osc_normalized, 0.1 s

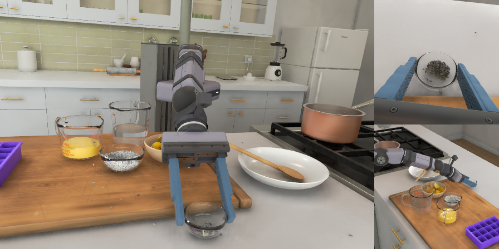R 475 -707 30, 52 -66 -54, -79 -62 -1, 74. Camera 630 -1089 303, -44 85 -27, 88 48 6

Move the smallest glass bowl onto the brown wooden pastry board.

[0.000, 0.000, 0.031, 0.000, 0.000, 0.000, -0.09]
